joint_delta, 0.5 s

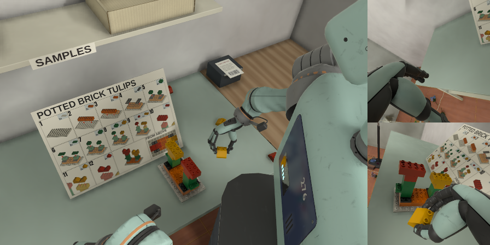R joints -50 33 11 131 80 -54 3, 160 -313 877, -4 39 -92, 100 8 -1, 26, tips 13 20 104, 20 59 105, 5 59 105. L joints 71 57 -74 136 78 -108 130, 385 122 1053, 0 0 -100, -100 0 0, 81, tips 13 10 103, 18 -89 104, 3 -90 105. Torso joints 349. Base. Camera 226 253 1630, 7 -66 -75, -99 -16 4

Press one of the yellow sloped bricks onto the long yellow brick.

R749681437400676372509486t502525491i499485496m499487495 L499500500500499501499500
